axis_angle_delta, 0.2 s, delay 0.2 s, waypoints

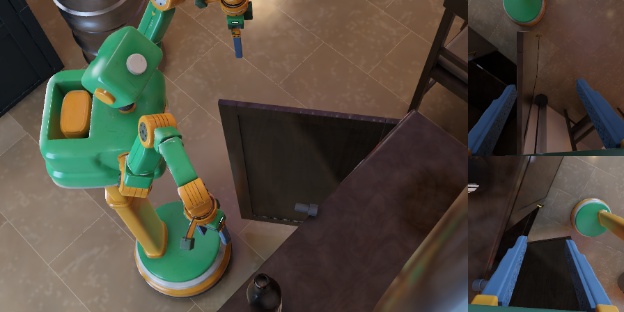R 273 -331 1314, 8 -6 -100, -89 44 -10, 50. L 337 182 1357, 0 0 -100, 0 100 0, 80. Camera 423 -767 2712, -7 41 -91, 100 -1 -8

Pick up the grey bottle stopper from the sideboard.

right position: 3.9 1.5 -1.0; rotation: -0.07 -0.09 0.99 17.6
left position: 0.0 -0.1 0.0
